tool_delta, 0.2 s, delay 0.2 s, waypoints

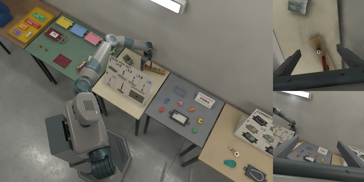R 258 1242 114, 29 7 95, 95 -12 -28, 128. L 125 1681 1042, -1 100 0, 57 1 82, 120. Base. Camera 1738, 2 91 42, 100 -2 0

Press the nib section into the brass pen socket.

R500500501500500500500 L500500500500500500443 B500499500
